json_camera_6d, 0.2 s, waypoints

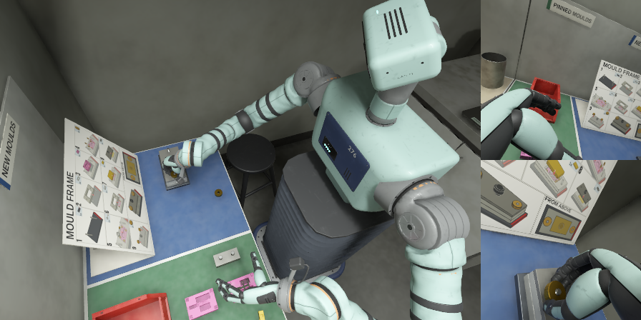R -240 51 964, -4 59 81, -86 -43 27, 21, tips 11 22 104, 20 55 105, 5 56 105. L -7 257 622, -51 -36 78, 79 -55 26, 81, tips 13 10 103, 18 -89 104, 3 -89 105. Base. Camera 1682, 4 -59 -81
{"right": {"position": [-0.240, 0.051, 0.964], "rotation": [-0.507, 0.685, -0.523, -0.861, -0.432, 0.268], "gripper": 0.021, "thumb": [0.011, 0.022, 0.104], "index": [0.020, 0.055, 0.105], "middle": [0.005, 0.056, 0.105]}, "left": {"position": [-0.007, 0.257, 0.622], "rotation": [-0.342, -0.751, -0.565, 0.791, -0.555, 0.258], "gripper": 0.081, "thumb": [0.013, 0.010, 0.103], "index": [0.018, -0.089, 0.104], "middle": [0.003, -0.089, 0.105]}, "base": [0.000, 0.000, 0.000]}

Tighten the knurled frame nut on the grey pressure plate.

{"right": {"position": [-0.240, 0.051, 0.964], "rotation": [-0.657, 0.595, -0.464, -0.753, -0.550, 0.360], "gripper": 0.006, "thumb": [0.015, 0.043, 0.097], "index": [0.018, 0.046, 0.102], "middle": [0.005, 0.045, 0.101]}, "left": {"position": [-0.007, 0.257, 0.622], "rotation": [-0.342, -0.750, -0.566, 0.791, -0.555, 0.257], "gripper": 0.081, "thumb": [0.013, 0.010, 0.103], "index": [0.018, -0.089, 0.104], "middle": [0.003, -0.089, 0.105]}, "base": [0.000, 0.000, 0.000]}
